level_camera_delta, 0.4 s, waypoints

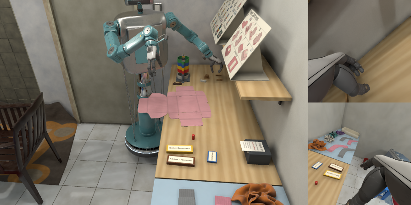R -8 582 1283, 28 95 -12, -35 -2 -94, 96, tips 15 -17 120, 21 110 123, 4 111 122. L 461 854 1814, 3 100 0, -100 3 6, 34, tips 16 -22 124, 24 -72 126, 6 -71 125. Base. Camera 988, -2 53 85, 100 5 0

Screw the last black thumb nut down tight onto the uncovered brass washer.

R500499500t500500500i500501498m500500500 L591557554501446499501t500500500i500500500m500499500 B500500500
